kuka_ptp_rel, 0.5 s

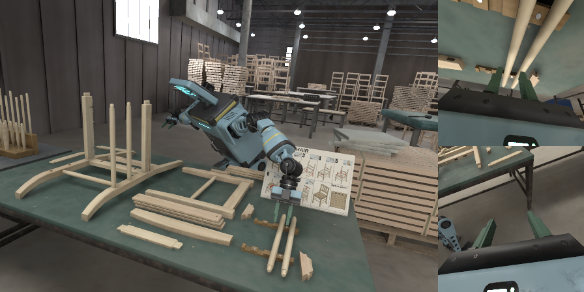R joints 0 55 84 52 109 -108 91, 221 -752 679, 75 44 -49, 51 -86 0, 68. L joints 5 119 -64 56 47 43 114, 316 896 665, 36 31 -88, -64 77 0, 35. Torso joints 148. Base. Camera 1007 1545 1182, -49 -83 -26, -87 49 8

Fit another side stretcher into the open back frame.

L: PTP_REL {A1 -9.85, A2 -6.03, A3 11.98, A4 -7.01, A5 -2.84, A6 -2.07, A7 2.31}
